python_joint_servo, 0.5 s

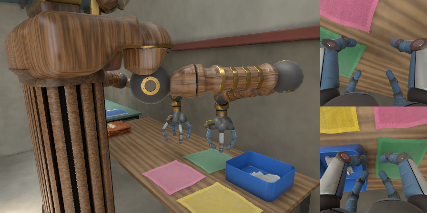R joints 38 92 -108 108 85 -72 35, 635 -127 164, 2 0 -100, 81 59 1, 52, tips 0 -35 179, 36 0 178, 0 36 179, -35 0 179. L joints 48 83 -105 112 78 -79 38, 607 192 141, 0 0 -100, -88 47 0, 126, tips 0 74 179, 74 0 179, 0 -72 179, -72 0 179. Torso joints 378. Base. Camera -314 -770 649, 62 76 -22, 77 -64 -4
right.servo_j([0.658, 1.601, -1.888, 1.884, 1.480, -1.256, 0.609])
right.gripper.move(0.052)
right.move_thumb(0.000, -0.035, 0.179)
right.move_index(0.036, 0.000, 0.178)
right.move_middle(0.000, 0.036, 0.179)
right.move_ring(-0.035, 0.000, 0.179)
left.servo_j([0.841, 1.456, -1.834, 1.960, 1.363, -1.375, 0.664])
left.gripper.move(0.126)
left.move_thumb(0.000, 0.074, 0.179)
left.move_index(0.074, 0.000, 0.179)
left.move_middle(0.000, -0.072, 0.179)
left.move_ring(-0.072, 0.000, 0.179)
torso.move(0.378)
base.move(0.000, 0.000, 0.000)

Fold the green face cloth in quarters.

right.servo_j([0.644, 1.589, -1.894, 1.892, 1.465, -1.254, 0.638])
right.move_index(0.036, 0.000, 0.179)
right.move_middle(0.000, 0.036, 0.178)
left.servo_j([0.829, 1.448, -1.842, 1.951, 1.348, -1.364, 0.634])
left.gripper.move(0.117)
left.move_thumb(0.000, 0.069, 0.179)
left.move_index(0.067, 0.000, 0.179)
left.move_middle(0.000, -0.067, 0.179)
left.move_ring(-0.067, 0.000, 0.179)
